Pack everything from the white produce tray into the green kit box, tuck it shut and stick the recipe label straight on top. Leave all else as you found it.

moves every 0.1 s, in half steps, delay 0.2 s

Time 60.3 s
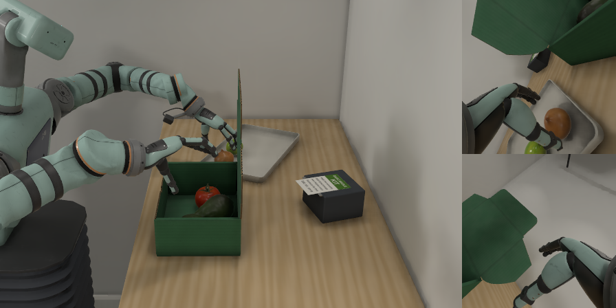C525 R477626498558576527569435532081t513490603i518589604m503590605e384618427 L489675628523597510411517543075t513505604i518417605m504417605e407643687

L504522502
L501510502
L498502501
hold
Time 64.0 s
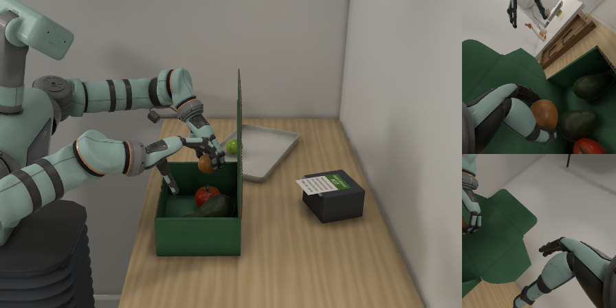C525 R477626498558576527569436532081t513490603i518589604m503590605e384618427 L484653557521598494445516582050t513492605i518430605m503429605e446641649

L525512427494516499500
L519510451496510498500
L511506474497506500500
L504500492
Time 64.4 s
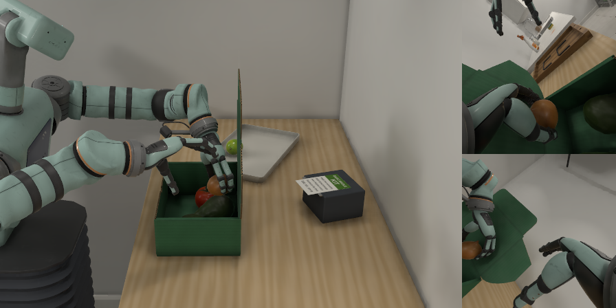C525 R477626498558576527569435532081t513490603i518589604m503590605e384618427 L489657538519598490457517589050t513492605i518430605m503429605e451643630

L500498500499500498500
hold
L500496503499500498500
L500496503
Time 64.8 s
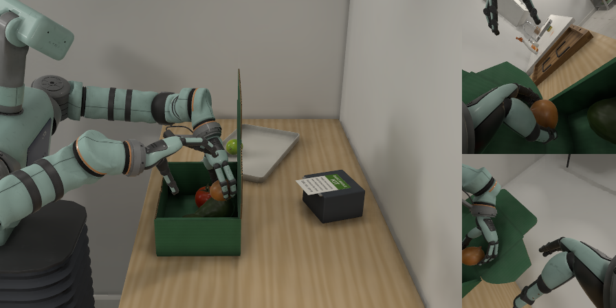C525 R477626498558576527569435532081t513490603i518589604m503590605e383618427 L491657536519598489459518590050t513492605i518430605m503429605e451644626

L497498502
L497508502500500500500
L498520504501500502500
L498542504505500504500
L498564504508500504500
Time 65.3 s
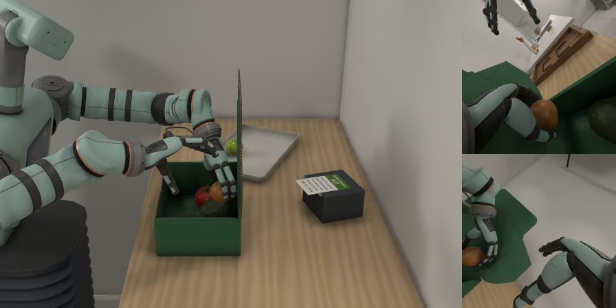C525 R477626498558576527569435532081t513490603i518589604m503590605e383618427 L491658536519598489459518590050t513492605i518430605m503429605e451645627

L499576506508500504500
L499576506506500505500
L498562504505500504500
L497542502
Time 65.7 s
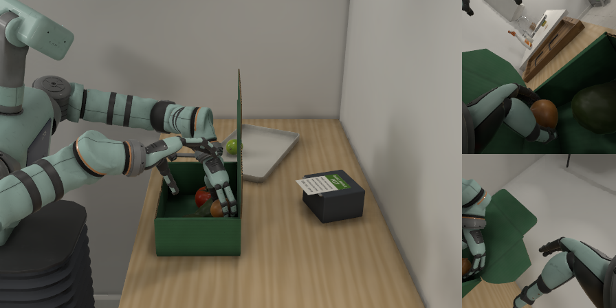C525 R477626498558576527569435532081t513490603i518589604m503590605e383618427 L491672536516598494459512590050t513492605i518430605m503429605e450651626

L497526502e494524495
L497518502
hold
L498500504501500502500
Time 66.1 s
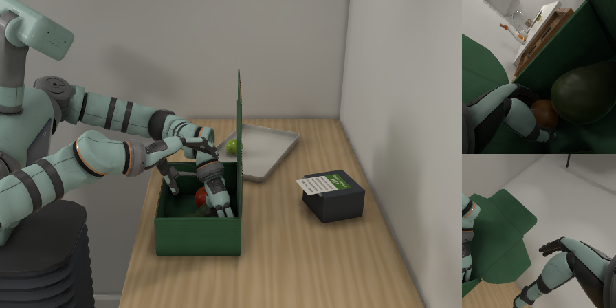C525 R477626498558576527569435532081t513490603i518589604m503590605e384618427 L491683537514599496459510591050t513492605i518430605m503429605e448658626

hold
hold
hold
Li498509499m501505499
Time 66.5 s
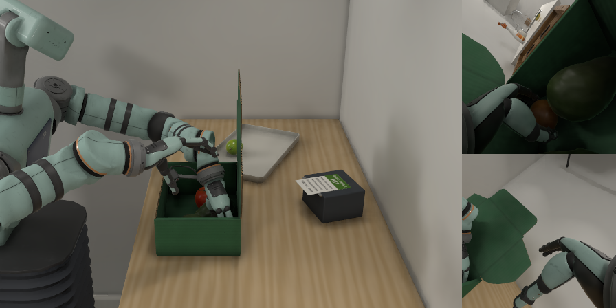C525 R477626498558576527569435532081t513490603i518589604m503590605e384618427 L491685537514599497459509591050t513492605i518430605m503429605e448658626

hold
L498494504
hold
hold
hold
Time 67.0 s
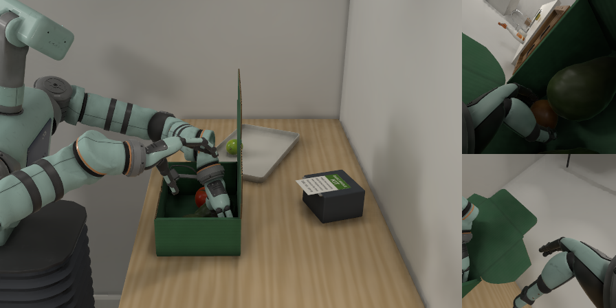C525 R477626498558576527569435532081t513490603i518589604m503590605e384618427 L491684537514599497459509591050t513493605i517430605m504429605e448658626

Lt500493500i500504500m500502500
Lt499500500i500501500m500501500
Lt500501500i500499500m500499500
Lt500501500i500498500m500498500
Lt500501500i500497500m500497500
Lt500502500i500497500m500497500
Lt500506500i500494500m500494500
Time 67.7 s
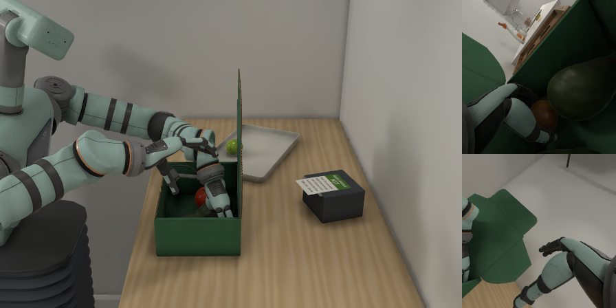C525 R477626498558576527569435532081t513490603i518589604m503590605e384618427 L491684537514599497459509591054t513495605i517428605m504428605e448658626

Lt500505500
Lt500503500
hold
L498490501
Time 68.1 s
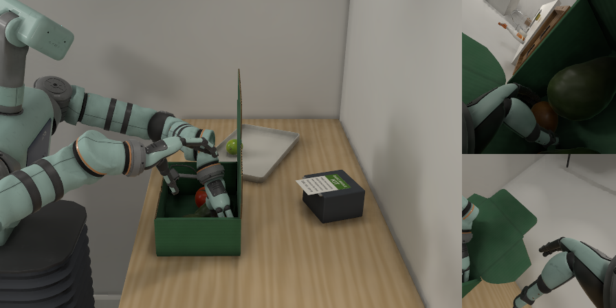C525 R477626498558576527569435532081t513490603i518589604m503590605e384618427 L491684537514599497459509591065t512500605i517422605m504422605e448658626

L498478501
L497456502
L497430502
L481416504500500497500
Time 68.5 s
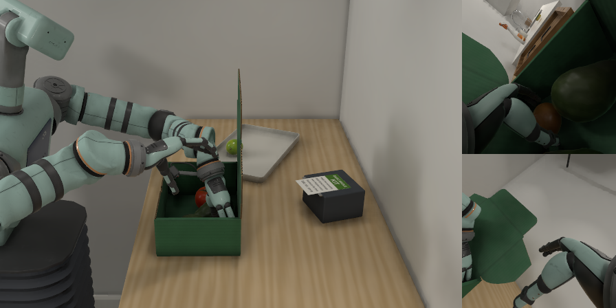C525 R477626498558576527569435532081t513490603i518589604m503590605e384618427 L491681537514599497459509591066t512500605i517422605m504421605e449657626

L450414507500498497500
L423438517500494497500
L400474530500492497500
L405482550500492497500
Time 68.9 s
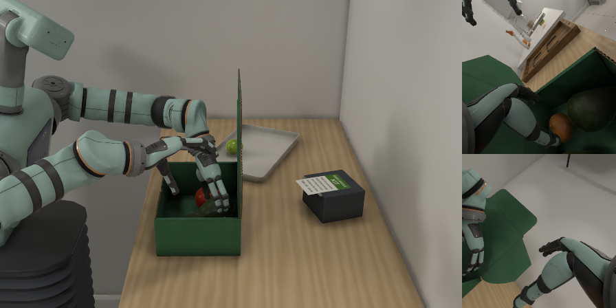C525 R477626498558576528569435532081t513490603i518589604m503590605e384618427 L484664538516599497458510590066t512500605i517422605m504421605e451647627

L437462579500490497500
L469444595502490496500
L491434602502492496500e469460583
L508434604500492497500
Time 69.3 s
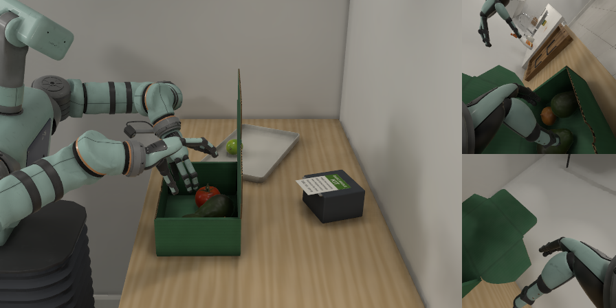C525 R477626498558576528569435532081t513490603i518589604m503590605e384618427 L468658551520598498451512587066t512500605i517422605m504421605e449641641

L517440607500492497500
L522452611502490496500
L526470615502490496500
L528488619502490496500e434510572
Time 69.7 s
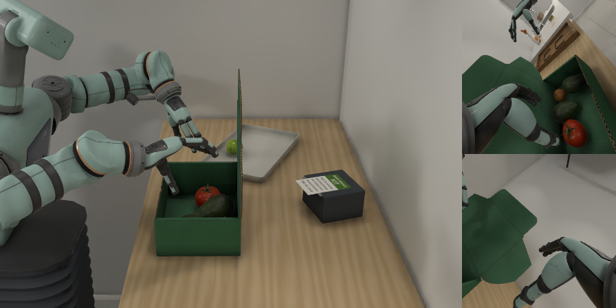C525 R477626498558576528569435532081t513490603i518589604m503590605e383618427 L470645574523597499447513583066t512500605i517422605m504421605e440633659

L531504619502490496500
L533518618502490496500
L531528616502490496500
L532534613502492496500
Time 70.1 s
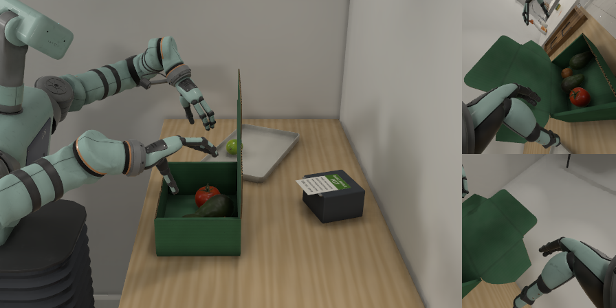C525 R477626498559576527569435532081t513490603i518589604m503590605e383618427 L477643599527596502441515579066t512500605i517422605m504421605e425634676

L532542611502492496500e438526534
L532548606502490496500e446530525
L532552603501490494500
L529550596502492496500
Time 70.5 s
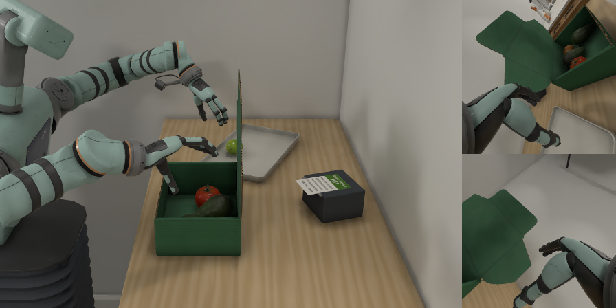C525 R477626498558576528569435532081t513490603i518589604m503590605e383618427 L485652624529596504437516576066t512500605i517422605m504421605e409638686

L525546584502492496500
L519534566502494496500
L511522542
L506510521502498499500
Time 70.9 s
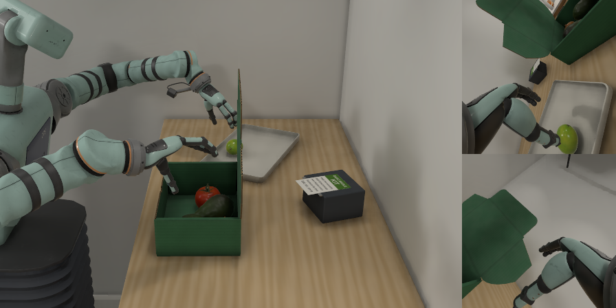C525 R477626498558576527569435532081t513490603i518589604m503590605e383617427 L491663644532595505433518572066t512500605i517422605m504421605e400644690

L500502507
hold
hold
hold
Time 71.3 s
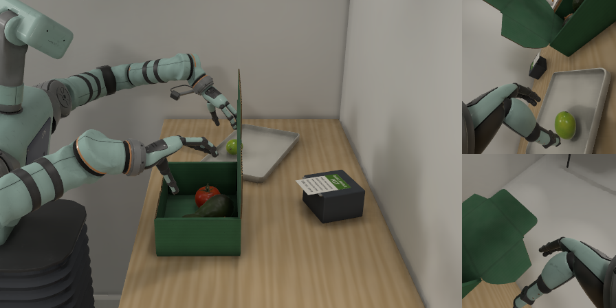C525 R477626498558576527569435532081t513490603i518589604m503590605e383617427 L492665649533594506433518572066t512500605i517422605m504421605e398646690

hold
hold
L498498497
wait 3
L503508500
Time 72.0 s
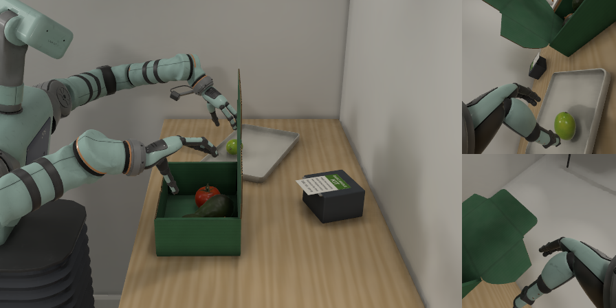C525 R477626498558576527569435532081t513490603i518589604m503590605e383617427 L492666648533594507433518572066t512500605i517422605m504421605e398646690

L507524502500498500500
L512544503
L518560504501498502500
L518556504
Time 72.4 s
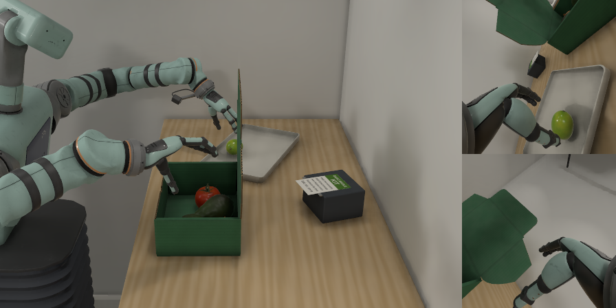C525 R477626498558576527569435532081t513490603i518589604m503590605e383617427 L494670648532594507432518571066t512500605i517422605m504421605e399647689

L514544505500500500500
L510532503
L506522501
L503510500
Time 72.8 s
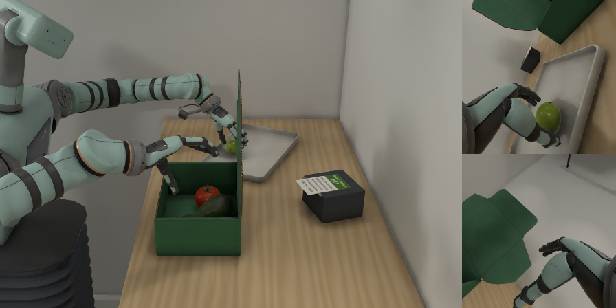C525 R477626498558576527569435532081t513490603i518589604m503590605e383617427 L498682650531595507432517571066t512500605i517422605m504421605e401655687

hold
L497496500
hold
hold
hold
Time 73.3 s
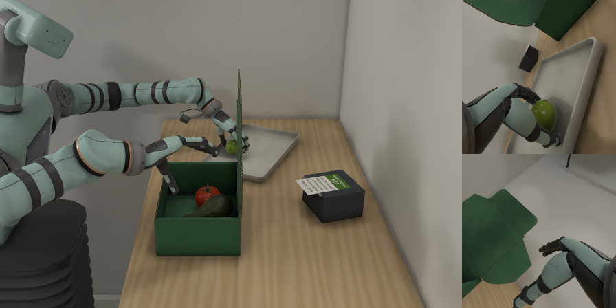C525 R477626498558576527569435532081t513490603i518589604m503590605e383617427 L499684650532595507432518571066t512500605i517422605m504421605e402657686

Lt500496500i501506500m500505500
hold
Li500506500m500505500
Lt500497500i500506500m500505500
Lt500496500i500506500m500505500
Li500505500m500505500
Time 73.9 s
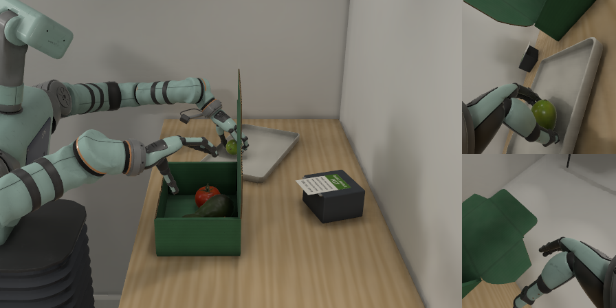C525 R477626498558576527569435532081t513490603i518589604m503590605e383617427 L499684650532595507432518571057t513497605i518428605m504426605e402657686

Lt500496500i500505500m500505500
Lt500496500i500505500m500505500
Lt500496500i500500501m500505500
Lt500501500i500499500m500505500
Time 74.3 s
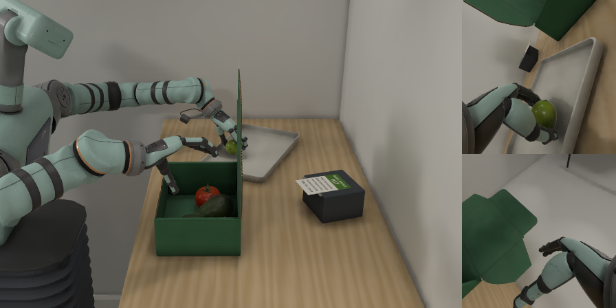C525 R477626498558576527569435532081t513490603i518589604m503590605e383617427 L499684650532595507432518571047t513493605i518434605m504433605e402657686

Lm500505500
Lt500497500i500503500m500501500
Lt501490499i500507499m500501499
Lt501484499i500509499m500502499
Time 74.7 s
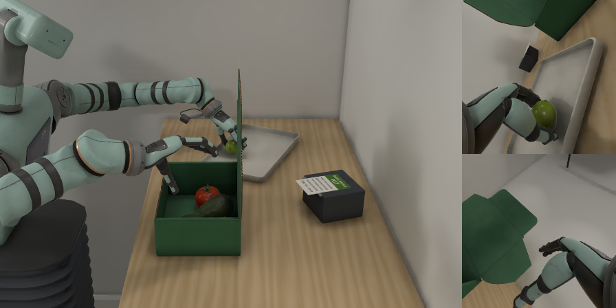C525 R477626498558576527569435532081t513490603i518589604m503590605e383617427 L499684650532595507432518571045t513494605i518434605m504437606e402657686

L497490500i499509499m500504499
L497478500t501485498i499510498m500506499
L494460495i499511498
L489436486500504500500t500486498
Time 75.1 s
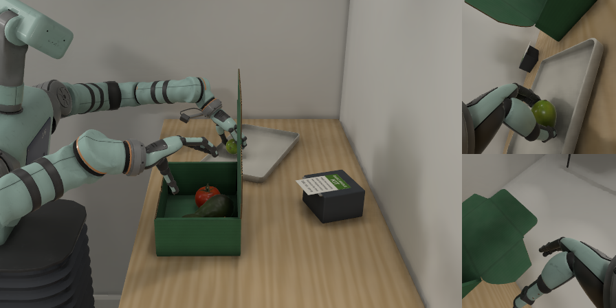C525 R477626498558576527569435532081t513490603i518589604m503590605e383617427 L499683650532595507432517571041t513490605i518435606m504437605e402657686

L481426464503512500500
L470434433506522501500
L462448406507528500500e530488490
L460462395507532500500
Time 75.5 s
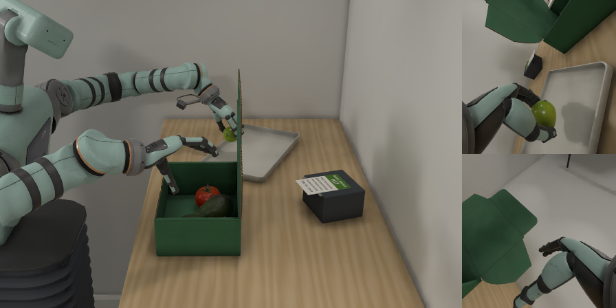C525 R477626498559576527569435532081t513490603i518589604m503590605e383617427 L496670644532595507436516575040t512490604i518436605m503438605e403650687

L457468392507534502500
L456468391507536502500
L456468391507536500500
L456468391507534500500
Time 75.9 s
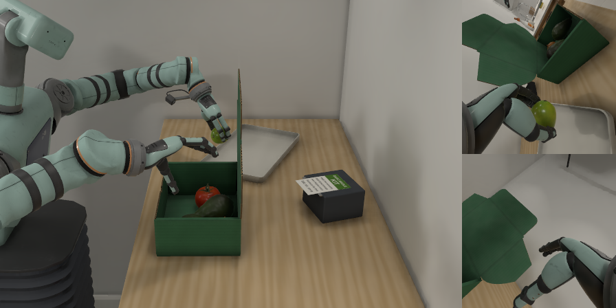C525 R477626498558576527569436532081t513490603i518589604m503590605e383618427 L487663621533594505456511589040t512490604i518436605m503438605e410647685

L453470390507534502500
L448474394507536502500
L453480393507536500500
L459492388507536500500e573504424
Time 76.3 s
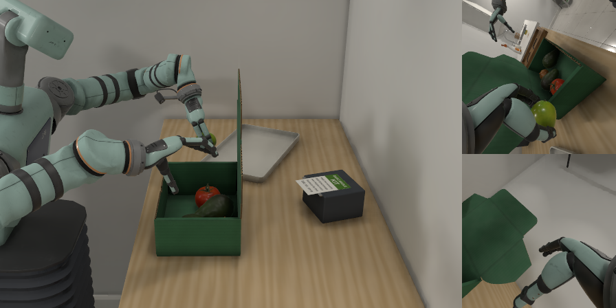C525 R477626498558576527569435532081t513490603i518589604m503590605e383618427 L478657597533594502480504598040t512490604i518436605m503438605e423644677

L467500392507534502500
L477502405506528501500
L484502428504522499500
L488500454503514500500
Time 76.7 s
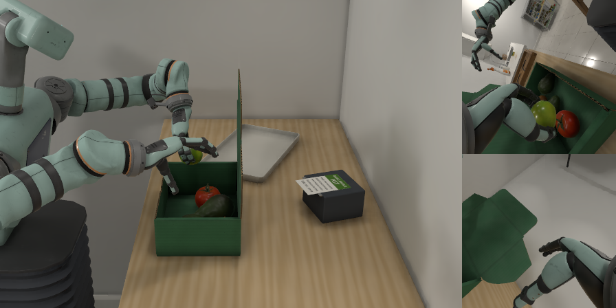C525 R477626498558576527569436532081t513490603i518589604m503590605e384618427 L470656574533595500506498600040t512490604i518436605m503438605e438643662

L491498477500508500500
L495498494
hold
hold
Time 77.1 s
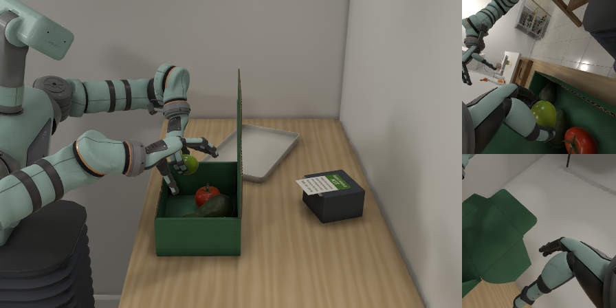C525 R477626498558576527569435532081t513490603i518589604m503590605e384618427 L468656564533594499515496599040t512490604i518436605m503438605e444642652

hold
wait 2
L498496504
hold
hold
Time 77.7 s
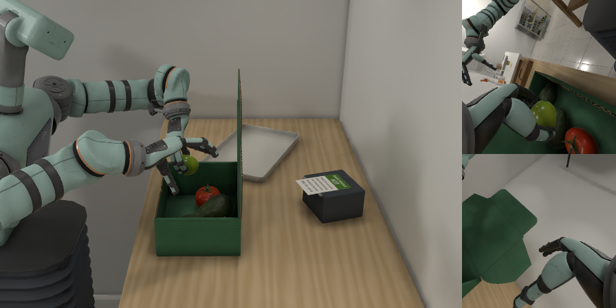C525 R477626498558576527569435532081t513490603i518589604m503590605e383618427 L468657564533594499515496599040t512490604i518436605m503438605e444643652

hold
L498504494
L499516488
L498540491
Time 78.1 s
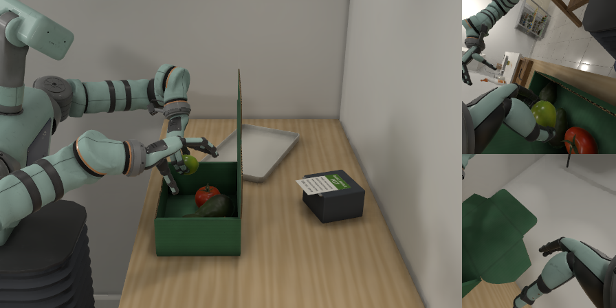C525 R477626498558576527569435532081t513490603i518589604m503590605e383618427 L468657565533594499515496599040t512490604i518436605m503438605e444643652

L499566496
L497580500e483570500
L496582501
L497566502
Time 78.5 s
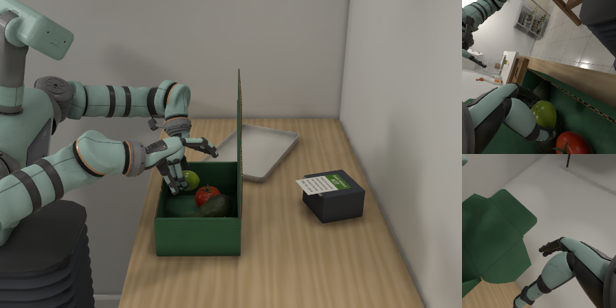C525 R477626498558576527569435532081t513490603i518589604m503590605e383618427 L469668562533595499515496599040t512490604i518436605m503438605e443649651

L498546501
L498530501
L498518501
hold
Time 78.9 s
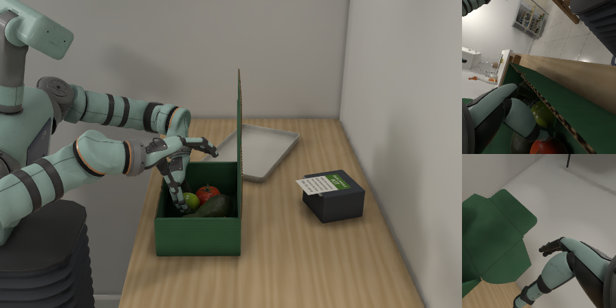C525 R477626498558576527569435532081t513490603i518589604m503590605e383618427 L469682562533594498515496599040t512490604i518436605m503438605e439661651

L497500502
hold
hold
L498496501t500489499i500507499m500504499
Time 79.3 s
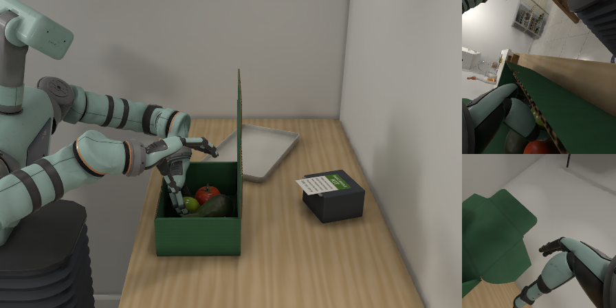C525 R477626498558576527569435532081t513490603i518589604m503590605e383618427 L468684562533594498515496599040t512490604i518436605m503438605e438663651

Lt500496500i500502500m500501500
Lt500501500i500499500m500499500
Lt500501500i500499500m500499500
Lt500501500i500498500m500498500
Lt500502500i500498500m500498500
Lt500505500i500493500m500493500
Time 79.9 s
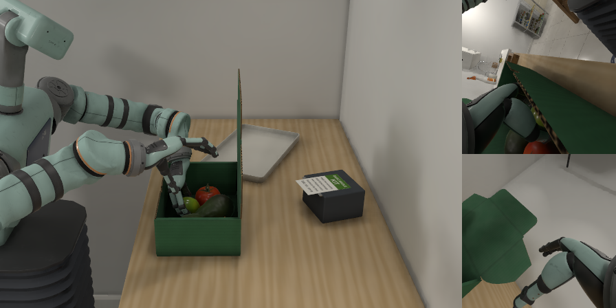C525 R477626498558576527569435532081t513490603i518589604m503590605e383618427 L468684562533594499515496599044t512492605i518434605m503436606e438663651

Lt500506500i500492500m500491500
Lt500503500i500494500
Lt500499500i500498500
L498496501
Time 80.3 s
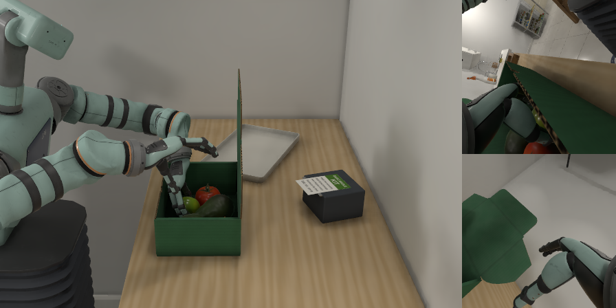C525 R477626498558576527569435532081t513490603i518589604m503590605e383618427 L468684562533594498515496599057t512497605i518427606m503429606e438663651

L498486501
L498470501
L498446501498500501500
L498422504498498501500
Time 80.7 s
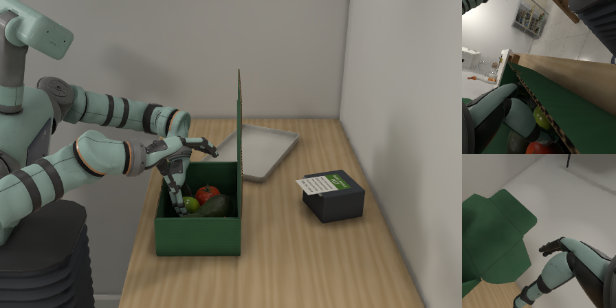C525 R477626498558576527569435532081t513490603i518589604m503590605e383618427 L469682562533594499515496599057t512496605i518426606m503426606e439662651

L502402509493492498500e514446505
L505390516488486497500e507448512
L509394528478476494500
L513404538470468493500
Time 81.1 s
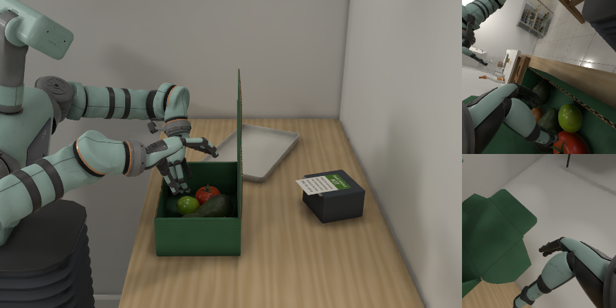C525 R477626498558576527569435532081t513490603i518589604m503590605e383618427 L469664563534594496511500599057t512496605i518426606m503426606e442652652

L514414542467464492500
L517422542467462492500
L515424541464462492500
L515426541464464492500e475500531
